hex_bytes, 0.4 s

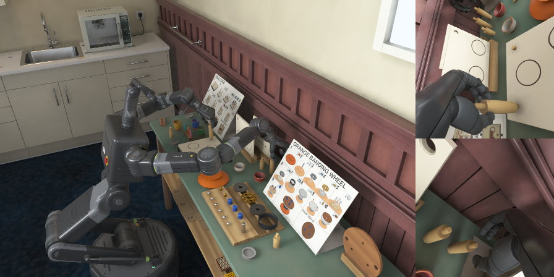R 312 992 1454, 6 98 -20, 96 0 29, 36, tips 15 21 124, 24 72 125, 6 72 125, -10 40 66, -21 39 59. L -25 976 1796, 21 92 32, -84 0 54, 18, tips 14 -30 124, 24 -63 125, 7 -63 125, -10 -43 56, -22 -42 51. Base. Camera 1120, -2 51 86, 100 4 0

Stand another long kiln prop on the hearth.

8147FE86A800800800AEC7FE8407F27FD7EC7FE8007E47F28017FC7F28008008008317F7882800829800F797F68268108007E58068057F380D800800800800800800800800800
